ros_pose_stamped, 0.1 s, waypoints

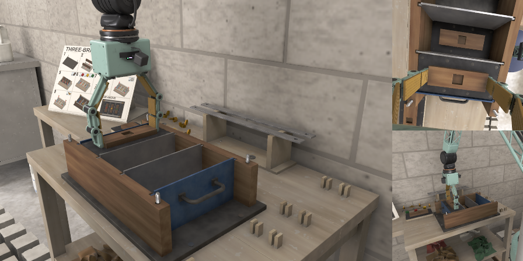R 648 95 124, -1 0 -100, -99 10 1, 149. Base. Camera 164 -610 448, 68 65 -35, 69 -73 -2
pose: {position: {x: 0.6478, y: 0.0952, z: 0.1241}, orientation: {x: 0.670, y: -0.742, z: -0.003, w: 0.001}}
gripper: {position: 0.1493}
base: {forward: 0.0000, left: 0.0000, turn_left: 0.000}

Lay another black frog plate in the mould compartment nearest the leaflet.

pose: {position: {x: 0.6478, y: 0.0952, z: 0.1141}, orientation: {x: 0.672, y: -0.740, z: -0.004, w: 0.000}}
gripper: {position: 0.1405}
base: {forward: -0.0001, left: 0.0000, turn_left: 0.000}
